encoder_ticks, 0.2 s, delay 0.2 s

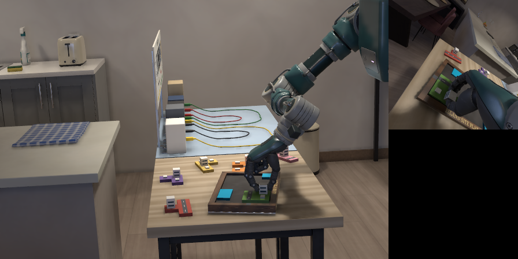R joints 48 10 -89 105 12 -102 98, 418 115 55, 0 1 -100, 98 -18 0, 18, tips 15 29 124, 23 62 125, 6 62 125, -10 42 56, -22 42 51. Torso joints 812. Base. Camera 599 1691 604, 0 -97 -24, -100 2 -5
2598,2157,1039,3244,2181,893,3167,18,15,29,124,23,62,125,6,62,125,-10,42,56,-22,42,51,812,0,0,2048

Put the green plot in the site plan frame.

2591,2154,1034,3237,2173,898,3171,3,16,40,121,23,56,123,6,56,123,-11,43,56,-21,41,52,812,0,0,2048
